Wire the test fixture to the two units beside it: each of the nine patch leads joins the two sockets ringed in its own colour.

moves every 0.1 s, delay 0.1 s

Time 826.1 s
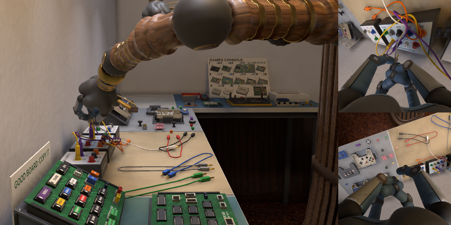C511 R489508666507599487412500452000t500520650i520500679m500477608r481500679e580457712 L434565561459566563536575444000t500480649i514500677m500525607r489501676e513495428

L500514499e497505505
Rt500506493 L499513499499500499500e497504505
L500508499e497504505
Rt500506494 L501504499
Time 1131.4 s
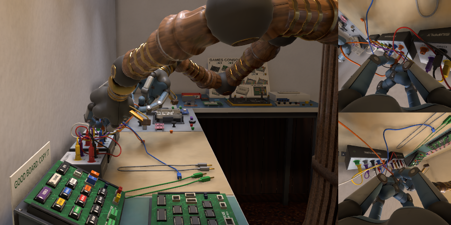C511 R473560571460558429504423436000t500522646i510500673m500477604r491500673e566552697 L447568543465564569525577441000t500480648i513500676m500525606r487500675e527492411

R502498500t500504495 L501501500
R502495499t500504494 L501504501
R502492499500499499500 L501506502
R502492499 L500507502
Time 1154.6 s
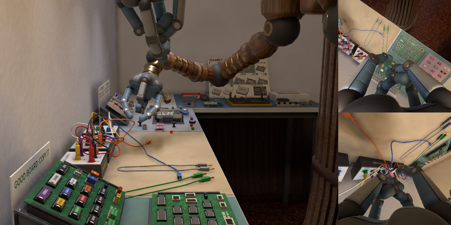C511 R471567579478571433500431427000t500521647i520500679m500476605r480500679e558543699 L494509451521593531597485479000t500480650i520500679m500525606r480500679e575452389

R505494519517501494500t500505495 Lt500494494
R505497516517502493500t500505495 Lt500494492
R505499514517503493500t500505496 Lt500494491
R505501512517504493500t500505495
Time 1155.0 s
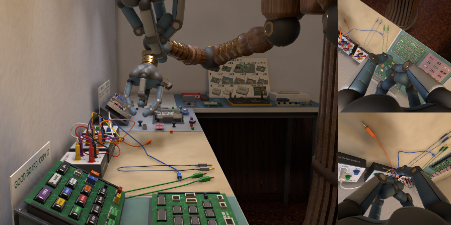C511 R473566589485589456491455411000t500520649i520500679m500476605r480500679e546520702 L494509451521593531597485479000t500480648i520500679m500524607r480500679e575452389

R505503511517504493500t500506492
R505504510517505493500 Lt500494494
R504505508517505494500e471468485
R504506507516505494500e470470480 Lt500494495
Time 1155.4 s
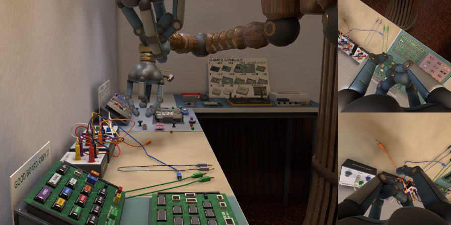C511 R475568594492598481481480404000t500521648i520500679m500476605r480500679e534505697 L494509451521593531597485479000t500480649i520500679m500525606r480500679e575452389

R503507507516506494500t500505494 Lt500495495
R503507507517506494500t500505495
R503509505517506494500
R502510504517506494500t500505496 Lt500494492
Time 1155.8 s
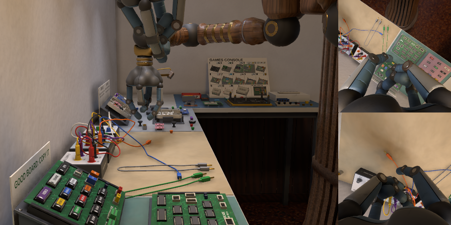C511 R477572598501600506471506404000t500521649i520500679m500475605r480500679e522496687 L494509451521593531597485479000t500480650i520500679m500524607r480500679e576452389

R502511503517506495500t500505495 Lt500494491
R501512502516506495500
R501514502516506494500t500506492e473493464 Lt500494493
R501516501516505493500t500506492e472484458
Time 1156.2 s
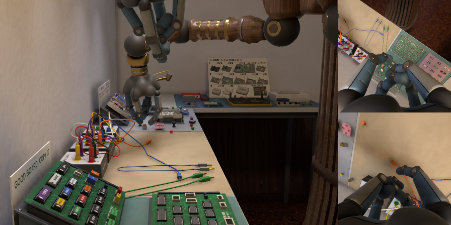C511 R477578600512595530464532412000t500520649i520500679m500476605r480500679e510492673 L494509451521593531597485479000t500480647i520500679m500524606r480500679e576452389

R500517499516505493500t500506492e472485453 Lt500494494
R499519497516506494500e474492451 Lt500494495
R499519497514506494500t500505494e477495451 Lt500495495
R499516497511504495500e482496457
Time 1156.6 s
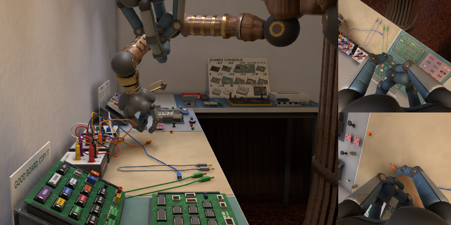C511 R477586599525583549462555426000t500521648i520500679m500475605r480500679e499487653 L494509451521593531597485479000t500480650i520500679m500524606r480500679e576453389

R499513498508503496500t500505495m500499508e487496465 Lt500494494
R500508499504502498500t500505496 Lt500494492
R500503500501501499500 Lt500494491
R501500502500500500500
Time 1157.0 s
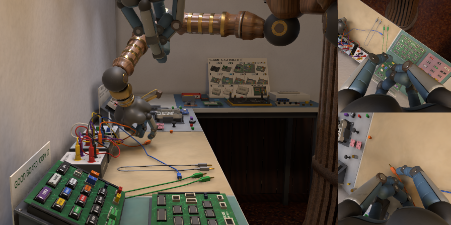C511 R477590598531578555462563432000t500520650i520500679m500476605r480500679e495486643 L494509451521593531597485479000t500480648i520500679m500524607r480500679e576452389

Rt500506492 Lt500494493
Rt500506492
hold
R501500501501500500500t500505493 Lt500495495
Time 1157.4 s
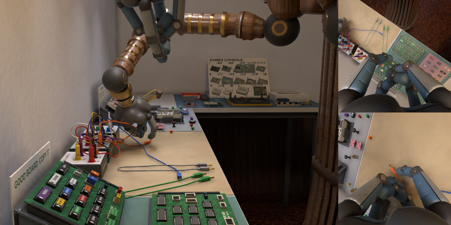C511 R477589599530578555462563432000t500521648i520500679m500476605r480500679e495486644 L494509451521593531597485479000t500480648i520500679m500524606r480500679e576452389

R502501504503500499500t500505494
R502503507505499497500 Lt500494495
R502505508506499496500t500505495 Lt500494494
R503506509507499496500t500505496 Lt500494492
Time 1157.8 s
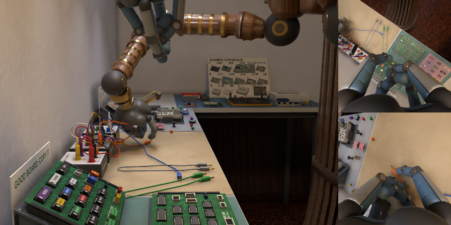C511 R477590600532574559465568435000t500521648i520500679m500475605r480500679e495487642 L494509451521593531597485479000t500480650i520500679m500524607r480500679e576452389

R503508508506500497500t500505495 Lt500494491
R502509506505500498500
R501509504t500506492
R502507502t500506492e498506493
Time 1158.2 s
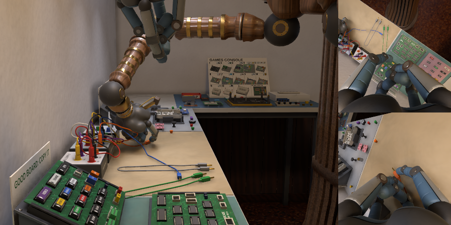C511 R478594603535567565468574441000t500520649i520500679m500476605r480500679e493492638 L494509451521593531597485479000t500480648i520500679m500524606r480500679e576452389

R501505501e499501495 Lt500494494
R501503501e498503496 Lt500494495
Lt500495495
Rt500505495 Lt500494495
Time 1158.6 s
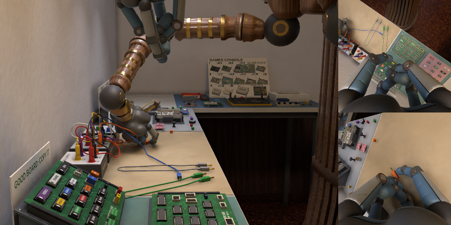C511 R478596604535567566468574441000t500521648i519499679m500476605r480500679e493493636 L494509451521593531597485479000t500480650i520500679m500525606r480500679e576452389

Ri501501499r500501499 Lt500494494
Rt500505496i502502499 Lt500494492
R501500501r501502499 Lt500494491
hold
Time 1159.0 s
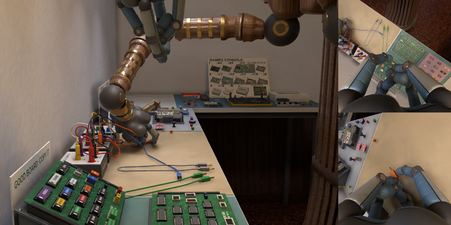C511 R478596604535567566468574441000t500520650i520500678m500476605r480500678e493493636 L494509451521593531597485479000t500480648i520500679m500524607r480500679e576452389

Rt500506492i501501502
Rt500506491i490501499r510501499
Ri483500492r518500490 Lt500494494
Rt500505493i485501491r516500490 Lt500494495
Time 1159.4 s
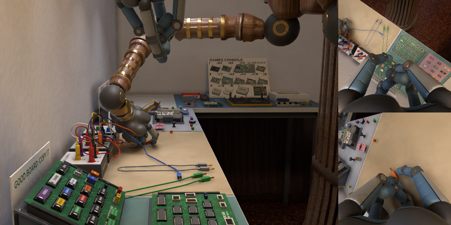C511 R478596603535567565468574441000t500521648i517500679m500476605r484500678e493493636 L494509451521593531597485479000t500480648i520500679m500525606r480500679e576452389

Rt500505494i489500492r512500491
Rt500505495r511500493 Lt500494495
Lt500494494
Rt500505496r510500494 Lt500494492
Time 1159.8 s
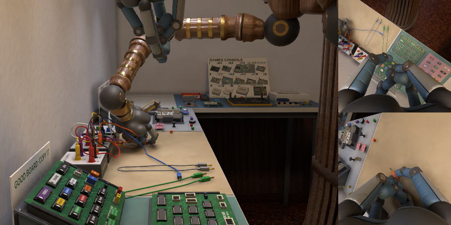C511 R478596604535567565468574441000t500521649i514500676m500475604r487500675e493493636 L494509451521593531597485479000t500480650i520500679m500524607r480500679e576452389

Lt500494491
hold
hold
hold
R502494500497500501500 Lt500494494
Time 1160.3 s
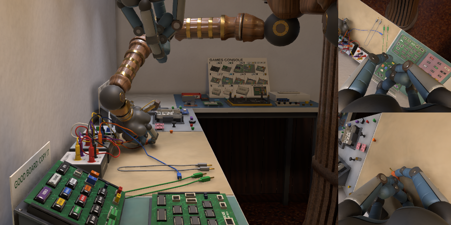C511 R478596604535567565468574441000t500521649i514500676m500476605r487500675e493493636 L494509451521593531597485479000t500480648i520500679m500524606r480500679e576452389

R504488499494500503500 Lt500494495
R506483498491501505500 Lt500495495
R507480496488502506500
R507479495487503507500
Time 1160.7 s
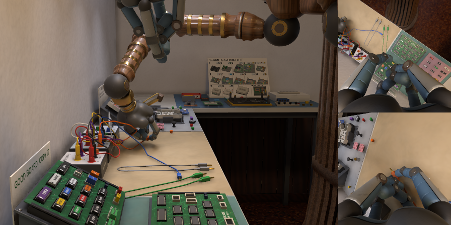C511 R480590602531577556462564433000t500521650i514500676m500476605r487500675e496486646 L494509451521593531597485479000t500480650i520500679m500524607r480500679e576452389

R508480495486503507500e514481531 Lt500494492
R508481494486503507500 Lt500494491
R508482493487504508500
R509485492487504508500 Lt500494493
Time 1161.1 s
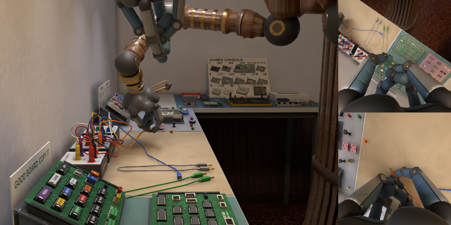C511 R482582598522590538452544424000t500520650i514500676m500476605r487501675e503478660 L494509451521593531597485479000t500480647i520500679m500524606r480500679e576452389

R509486491487504507500
R508486490487504507500 Lt500494494
R508488490487504508500 Lt500494495
R508489489487505508500e517498523
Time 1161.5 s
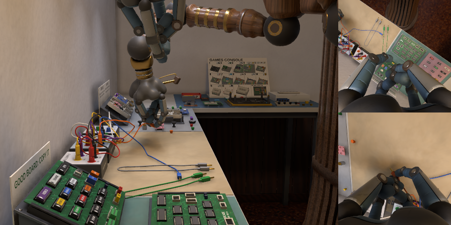C511 R485576592512598519444522420000t500521650i514500676m500476605r487501675e511476673 L494509451521593531597485479000t500480649i520500679m500525606r480500679e576452389

R508490487488505508500 Lt500495495
R508491486488505509500 Lt500494494
R508493486488506509500 Lt500494492
R507493485488506509500 Lt500494491
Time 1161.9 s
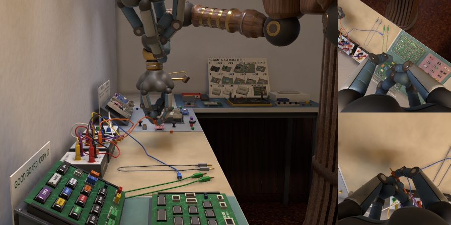C511 R488573585499600500436500424000t500520650i514500676m500476605r487501675e518476681 L494509451521593531597485479000t500480650i520500679m500524607r480500679e576452389

R507493484489505509500
R506494483489505509500
R505495482489506510500e507510508 Lt500494494
R503495480490507510500e503511506
